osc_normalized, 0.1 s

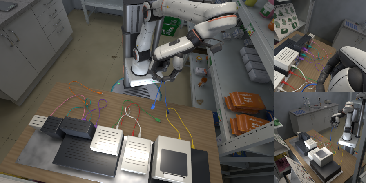R 535 -56 357, 24 -9 -97, -41 -91 -2, 0, tips 24 56 155, 27 75 157, 9 64 89, -15 61 79, -32 59 72. Base. Camera 866 -269 810, -54 18 -82, 23 97 5

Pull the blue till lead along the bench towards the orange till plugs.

[0.000, 0.000, 0.000, 0.000, 0.000, 0.000, 1.00, 0.000, 0.000, 0.000, 0.000, 0.000, 0.000, 0.000, 0.000, 0.000, 0.000, 0.000, 0.000, 0.000, 0.000, 0.000, 0.000, 0.000, 0.000]
